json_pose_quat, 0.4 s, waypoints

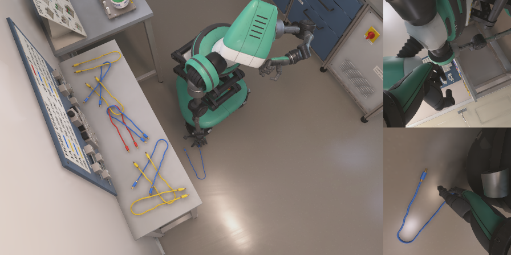R 262 -303 65, 67 -30 -68, -59 35 -73, 22, tips 71 84 88, 30 123 114, 5 120 125, -20 123 115, -43 101 103. L 385 18 909, 35 -89 -30, 93 37 0, 14, tips 18 -26 106, 17 -68 108, 6 -43 74, -10 -40 66, -21 -39 60. Base. Camera 751 -737 2209, -29 22 -93, 64 77 -2
{"right": {"position": [0.262, -0.303, 0.065], "rotation": [0.229, -0.467, 0.790, -0.325], "gripper": 0.022, "thumb": [0.071, 0.084, 0.088], "index": [0.030, 0.123, 0.114], "middle": [0.005, 0.120, 0.125], "ring": [-0.020, 0.123, 0.115], "little": [-0.043, 0.101, 0.103]}, "left": {"position": [0.385, 0.018, 0.909], "rotation": [0.490, 0.451, 0.668, -0.333], "gripper": 0.014, "thumb": [0.018, -0.026, 0.106], "index": [0.017, -0.068, 0.108], "middle": [0.006, -0.043, 0.074], "ring": [-0.010, -0.040, 0.066], "little": [-0.021, -0.039, 0.060]}, "base": [0.000, 0.000, 0.000]}

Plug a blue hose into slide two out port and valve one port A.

{"right": {"position": [0.265, -0.305, 0.067], "rotation": [0.236, -0.464, 0.781, -0.344], "gripper": 0.096, "thumb": [0.019, -0.034, 0.109], "index": [0.022, 0.129, 0.107], "middle": [0.004, 0.130, 0.109], "ring": [-0.013, 0.130, 0.105], "little": [-0.032, 0.124, 0.085]}, "left": {"little": [-0.021, -0.039, 0.059]}}
